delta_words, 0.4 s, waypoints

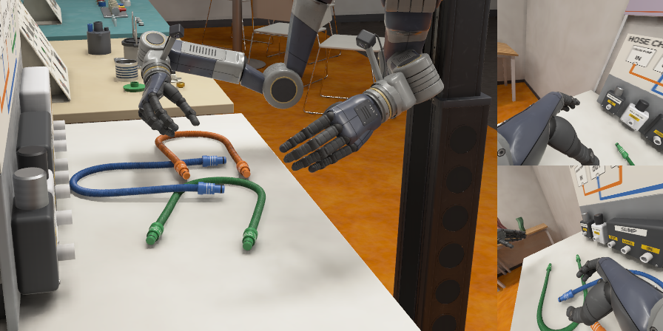R -133 476 1553, 65 61 -46, -56 -2 -83, 58, tips 15 11 124, 24 83 125, 7 83 125, -9 40 66, -21 39 59. L 78 403 1211, -82 56 14, 25 13 96, 96, tips 15 12 123, 21 -106 124, 4 -106 125, -13 -107 122, -28 -104 102. Base. Camera 609, 0 34 94, 100 0 0

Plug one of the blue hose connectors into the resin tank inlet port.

R left 1 down 37 near 45 tipnear 5 ccw 25 tipleft 2 close 1t500501500i500500500m499500500r500500501l499500501 L right 1 down 1 tipaway 0 B499500500
